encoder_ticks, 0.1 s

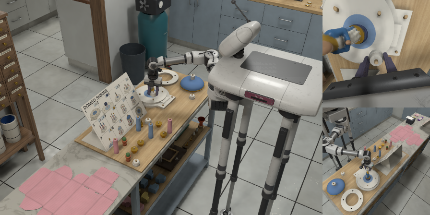R joints 63 100 -94 102 -81 84 112, 734 -111 98, -1 0 -100, -96 -27 0, 40. Torso joints 666. Base. Camera -309 1522 1477, 41 -68 -61, -86 -52 0
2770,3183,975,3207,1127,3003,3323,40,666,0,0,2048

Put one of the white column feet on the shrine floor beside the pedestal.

2767,3175,964,3206,1117,2995,3324,30,666,0,0,2048
